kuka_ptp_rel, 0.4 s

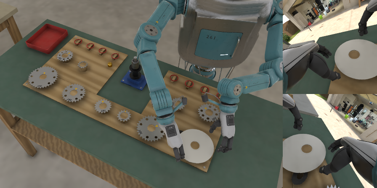R joints 106 23 -111 49 116 -41 3, 725 -168 56, -8 18 -98, 94 33 -1, 70, tips 15 4 125, 24 89 126, 6 89 125. L joints 81 -2 -61 64 23 -87 79, 668 -13 54, 6 -18 -98, -92 -39 1, 70, tips 15 -4 125, 24 -89 126, 6 -89 125. Torso joints 215. Base. Camera 1188 -256 960, -61 -7 -79, -14 99 2

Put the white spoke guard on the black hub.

R: PTP_REL {A1 -0.20, A2 -0.15, A3 0.11, A4 -0.30, A5 0.00, A6 0.00, A7 -0.15}
R: GRIP(70.0)
L: GRIP(70.1)
